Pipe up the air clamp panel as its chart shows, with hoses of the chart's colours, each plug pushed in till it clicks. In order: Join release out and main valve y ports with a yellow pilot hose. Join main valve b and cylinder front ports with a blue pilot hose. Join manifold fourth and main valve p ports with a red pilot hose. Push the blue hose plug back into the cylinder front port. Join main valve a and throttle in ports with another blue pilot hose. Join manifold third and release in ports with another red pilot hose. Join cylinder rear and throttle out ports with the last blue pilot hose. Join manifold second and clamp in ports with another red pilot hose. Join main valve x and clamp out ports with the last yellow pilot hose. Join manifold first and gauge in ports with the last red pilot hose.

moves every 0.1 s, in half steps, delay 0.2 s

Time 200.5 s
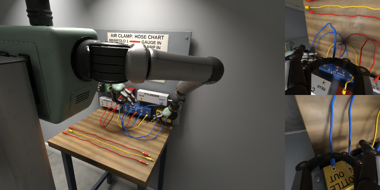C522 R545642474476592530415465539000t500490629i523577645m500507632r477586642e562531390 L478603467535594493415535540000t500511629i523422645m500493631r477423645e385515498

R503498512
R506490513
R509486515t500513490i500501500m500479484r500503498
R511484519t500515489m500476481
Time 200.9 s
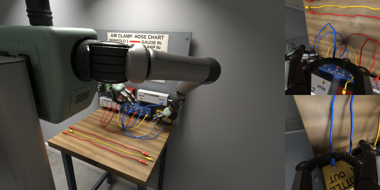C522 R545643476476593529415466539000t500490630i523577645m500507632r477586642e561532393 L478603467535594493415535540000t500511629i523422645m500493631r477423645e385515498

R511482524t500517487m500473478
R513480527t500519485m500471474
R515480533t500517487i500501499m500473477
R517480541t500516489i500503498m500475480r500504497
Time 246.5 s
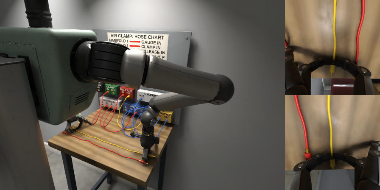C522 R514654414502600505532494595002t500488627i523599632m500507629r477600631e564543372 L401653468504600505445506417000t500511626i523403633m500493627r477403634e336544487

R499498498i500494504r500494505 L499498498t500483489i500507504m500526480
R498492496t500519488i500493504m500471476r500494504 L497484495t500481487i500507504m500528477
R498482496i500493504m500471475 L497466493500502500500t500481486i500507504m500529475r500506504
R497470495t500519487i500493504m500470475r500496502 L504444494501508497500t500481486i500506503m500530474r500506504e494468505
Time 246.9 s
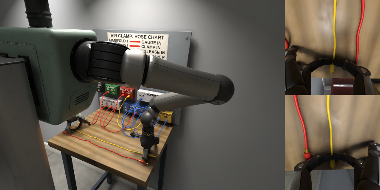C522 R514653414502600506532494595000t500489626i523594637m500507629r477594636e564543372 L401652468504600505445506417000t500511627i523409637m500493629r477408638e336544487

R497460495i500493504m500470474r500495503 L512428497504518494500t500483488i500506503m500527478r500506503e494458505
R498454496500494500500t500519486i500493504r500494503 L527416505507530488500t500486491i500506503m500523483r500505503
R498450501503488501500i500493503r500494503 L538412511510542484500t500489494i500505503m500519488r500505502
R496446511504480500500e505470497 L542414513511546481500t500490495i500504502m500516490r500504502
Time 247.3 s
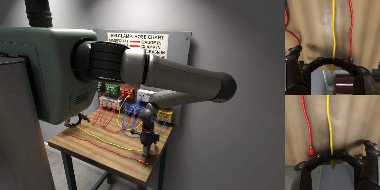C522 R514648414502600506532494595000t500490627i523585642m500507630r477588640e565540371 L402641467507600506440509421000t500510628i523417642m500493630r477415642e334538488

R498442519504472500500i500497501r500495502 L545412516513548481500t500488493i500503502m500520487r500502501
R499442525507468501500 L548418517513550481500t500486491m500523483r500502501
R499444525507468501500 L551430518511548481500t500484488m500526479r500501500
R499442525507466501500 L555442518511548481500t500481487m500528476
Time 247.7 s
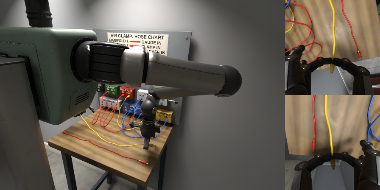C522 R514636416500600509518491598000t500490627i523578645m500507630r477581643e566534369 L411622470522597510420524446000t500510629i523422644m500493631r477420645e328529486

R499442525507466501500 L559454521512548479500t500480484m500530472e486484493
R499446525509468500500e500474491 L563466526512548479500t500479484m500531471r500501500e495492498
R499448525509468500500 L566474527511548481500
R498450528507466501500 L571482528513548481500
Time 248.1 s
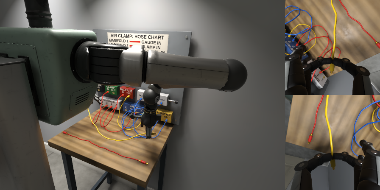C522 R513624422496599514493486599000t500490627i523578645m500507630r477579644e567529366 L424609475539592507410540481000t500510629i523423645m500493631r477421645e324525484

R498460528507466501500 L570494531513546481500
R497462532507466501500 L574508540511544481500t500482486i500501500m500529475r500502501
R497468530507466501500 L572526546510538484500t500483487m500528477
R496474533507468501500 L558550548506524490500t500481486m500530474r500501500e549526523
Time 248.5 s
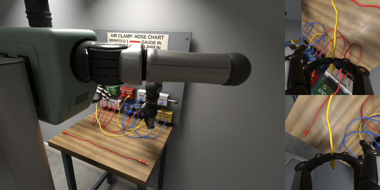C522 R513613429491598519469479593000t500490627i523578645m500507630r477579644e567524364 L439605481553585499416552516000t500510629i523423645m500493631r477422645e328526486

R494478534509466500500 L544566546504512494500t500479483i500499500m500532470e551530520
R494480534509466500500 L535574541r500499500e550534516
R494482534507468501500 L531572532
R493486537507468501500 L533568518r500499500
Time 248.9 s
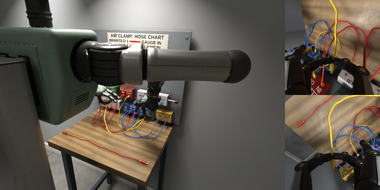C522 R512608436486597521447474581000t500490627i523578645m500507630r477579644e567522366 L453615492558581492426557535000t500510629i523424645m500493631r477424645e339532491

R493488537509466500500 L536562505
R495490536509466500500 L535556499
R495490536507468501500 L536552501
R494492529505472502500 L536540512t500482486i500501500m500529475r500502500
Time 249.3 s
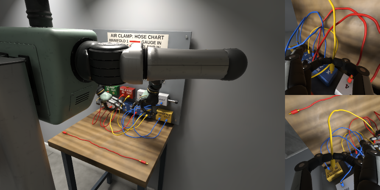C522 R511605445480595523429470563000t500490627i523578645m500507630r477579644e567521370 L461630497559580491426558535000t500510629i523423645m500493631r477422645e349540493

R494492525505478502500 L535530523t500485489i500505502m500525481r500505502
R495494518504482500500 L532518529t500488492i500505502m500520486r500506502e549506506
R497494512504488500500 L525512524t500489493i500502501m500518488r500502501
L514504516i500499499r500499500
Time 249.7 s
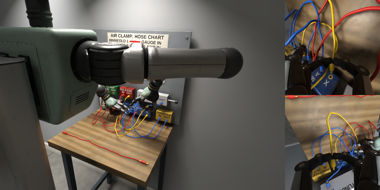C522 R510603452474594522417466545000t500490627i523578645m500507630r477579644e566521374 L469639499559580492426558535000t500510629i523424646m500493631r477424646e359546494

L502500504501500502500i500497499r500497499
Lt500487491i500497499m500521484r500497499
Lt500485489i500497499m500524481
Lt500483487m500527478r500498499
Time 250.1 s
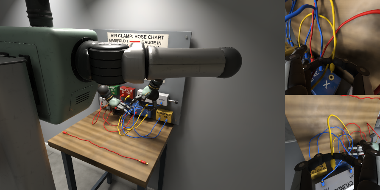C522 R510603453472593522415465540000t500490627i523578645m500507630r477579644e566521375 L473641503559580492426558535000t500510629i523426646m500493632r477425646e364546495

Lt500481485m500529474
Lt500479483m500531471
Lm500532469
hold
L500494509t500480484m500531472
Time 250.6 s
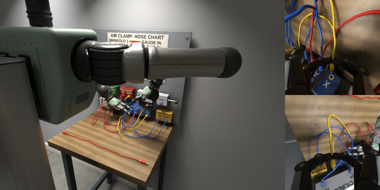C522 R510603453472593522415465540000t500490627i523578645m500507630r477579644e566521375 L473641503559581492426557535000t500510629i523423645m500493631r477422645e364546495

L501492522t500483487i500503501m500527477r500503501
L506494522t500486490i500505502m500523483r500506502
L507500514i500502501r500503501
L507502510t500484488i500499500m500526479r500499500
